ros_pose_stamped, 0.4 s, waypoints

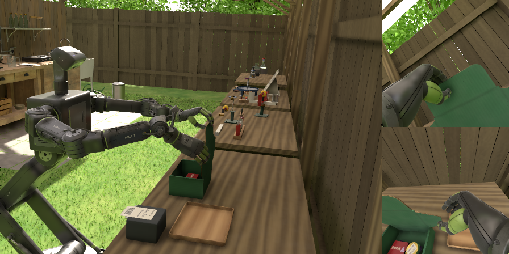R 711 -171 1030, 13 68 -72, 98 -20 -1, 32, tips 15 24 124, 21 70 126, 4 71 125, -12 71 122, -28 73 109. L 711 44 1096, 81 -9 -57, -58 0 -82, 6, tips 16 -37 123, 21 -61 124, 4 -56 125, -13 -59 121, -28 -71 109. Base. Camera 962 -1571 1514, -19 95 -25, 98 21 5
right_pose: {position: {x: 0.7111, y: -0.1711, z: 1.0300}, orientation: {x: -0.721, y: -0.584, z: -0.286, w: 0.239}}
right_gripper: {position: 0.0317}
right_thumb: {thumb_x: 0.0153, thumb_y: 0.0236, thumb_z: 0.1245}
right_index: {index_x: 0.0213, index_y: 0.0701, index_z: 0.1255}
right_middle: {middle_x: 0.0039, middle_y: 0.0705, middle_z: 0.1249}
right_ring: {ring_x: -0.0125, ring_y: 0.0706, ring_z: 0.1216}
right_little: {little_x: -0.0278, little_y: 0.0727, little_z: 0.1091}
left_pose: {position: {x: 0.7108, y: 0.0443, z: 1.0955}, orientation: {x: -0.613, y: 0.642, z: -0.353, w: 0.297}}
left_gripper: {position: 0.0063}
left_thumb: {thumb_x: 0.0155, thumb_y: -0.0371, thumb_z: 0.1228}
left_index: {index_x: 0.0211, index_y: -0.0611, index_z: 0.1237}
left_middle: {middle_x: 0.0044, middle_y: -0.0556, middle_z: 0.1249}
left_ring: {ring_x: -0.0126, ring_y: -0.0592, ring_z: 0.1215}
left_little: {little_x: -0.0276, little_y: -0.0706, little_z: 0.1093}
base: {forward: 0.0000, left: 0.0000, turn_left: 0.000}

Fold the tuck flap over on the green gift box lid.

right_pose: {position: {x: 0.7108, y: -0.1713, z: 1.0298}, orientation: {x: -0.721, y: -0.584, z: -0.285, w: 0.239}}
right_gripper: {position: 0.0311}
right_thumb: {thumb_x: 0.0152, thumb_y: 0.0233, thumb_z: 0.1240}
right_index: {index_x: 0.0213, index_y: 0.0697, index_z: 0.1251}
right_middle: {middle_x: 0.0039, middle_y: 0.0698, middle_z: 0.1247}
right_ring: {ring_x: -0.0125, ring_y: 0.0704, ring_z: 0.1216}
right_little: {little_x: -0.0278, little_y: 0.0731, little_z: 0.1092}
left_pose: {position: {x: 0.6831, y: 0.0452, z: 1.0921}, orientation: {x: -0.590, y: 0.622, z: -0.391, w: 0.335}}
left_gripper: {position: 0.0000}
left_thumb: {thumb_x: 0.0165, thumb_y: -0.0473, thumb_z: 0.1197}
left_index: {index_x: 0.0209, index_y: -0.0569, index_z: 0.1223}
left_middle: {middle_x: 0.0048, middle_y: -0.0497, middle_z: 0.1223}
left_ring: {ring_x: -0.0126, ring_y: -0.0569, ring_z: 0.1209}
left_little: {little_x: -0.0275, little_y: -0.0704, little_z: 0.1093}
base: {forward: 0.0003, left: -0.0004, turn_left: 0.000}
